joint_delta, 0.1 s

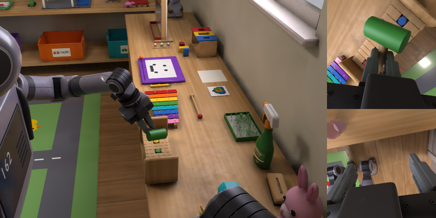R joints 119 51 -104 79 -74 102 -153, 486 -363 341, 0 0 -100, 0 -100 0, 94. L joints 30 55 -24 118 51 -94 -27, 457 336 156, 41 2 -91, -81 -45 -38, 14. Torso joints 209. Camera 379 -572 836, 11 83 -55, 99 -13 1

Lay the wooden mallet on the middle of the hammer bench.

L491524460532434537429486
